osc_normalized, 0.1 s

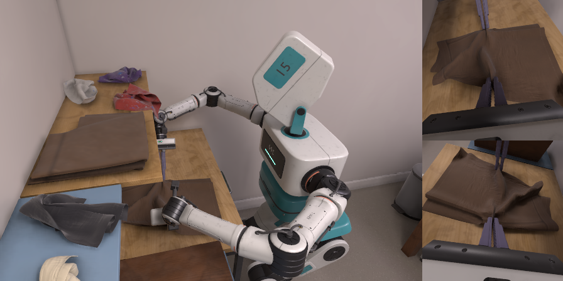R 559 -147 796, 3 60 -80, 100 4 8, 6. L 546 89 795, 9 -58 -81, -100 -5 -7, 8. Base. Camera 546 756 1575, -18 -81 -55, -98 20 3

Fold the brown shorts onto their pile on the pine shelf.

[-0.036, 0.011, 0.050, 0.003, -0.050, -0.002, 0.93, -0.036, 0.009, 0.049, -0.002, -0.047, 0.001, 0.94, 0.000, 0.000, 0.000]
